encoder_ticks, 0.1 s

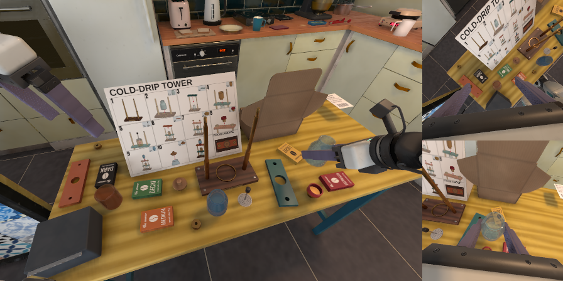R joints 99 73 -109 124 -117 45 37, 514 -250 138, 59 27 -76, 41 -91 0, 58. L joints 141 75 -113 118 -72 97 27, 384 339 295, 20 -5 -98, -26 -96 0, 128. Torso joints 333. Base. Head 8 46. Camera 150 11 523, 69 10 -72, 14 -99 0
3175,2883,809,3455,713,2561,2473,58,3657,2906,763,3390,1232,3155,2359,128,333,0,0,2048,2139,2571

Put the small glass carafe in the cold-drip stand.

3177,2826,815,3528,644,2619,2608,54,3655,2908,762,3393,1229,3153,2359,128,335,0,0,2048,2138,2571
